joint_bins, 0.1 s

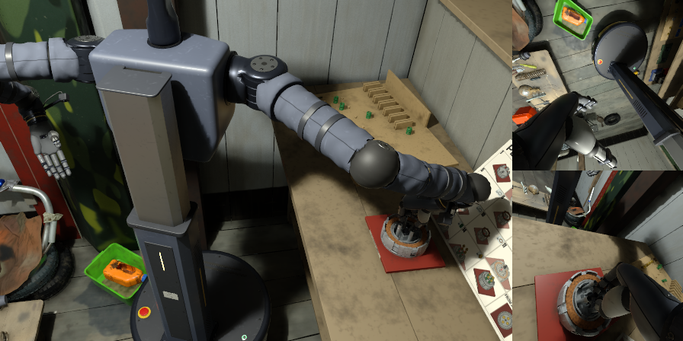R joints 94 129 -122 74 -54 85 49, 41 -629 868, 0 0 -100, 40 92 0, 0, tips 15 36 124, 16 58 125, 7 45 63, -10 43 56, -22 41 51. L joints 75 122 -126 118 105 -81 37, 11 376 912, -63 -77 -9, -1 -11 99, 96, tips 15 12 123, 21 -106 124, 4 -106 125, -13 -107 122, -28 -104 102. Torso joints 732. Base. Camera -802 -437 1798, 70 19 -69, 25 -97 -1

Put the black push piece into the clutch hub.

128 128 128 128 128 128 128 0 127 122 130 127 133 130 128 128 128 128 128 128 128 128 128 128 128 128 128 128 128 128 255 128 128 128 128 128 128 128 128 128 128 128 128 128 128 128 128 128 128 128
